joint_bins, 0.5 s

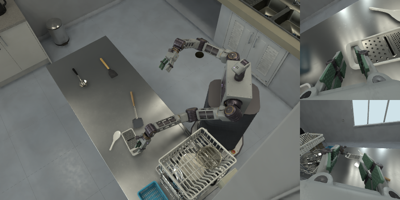R joints 72 39 -41 109 -90 59 24, 591 -5 487, 40 86 -32, 75 -51 -42, 66. L joints 50 -13 44 79 -45 -75 -4, 725 523 80, 39 40 -83, 62 -78 -8, 36. Torso joints 389. Camera 411 1201 2026, 13 -50 -85, -98 -17 -5

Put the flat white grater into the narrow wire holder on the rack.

128 128 128 128 128 128 128 151 126 137 130 107 130 145 136 82 128
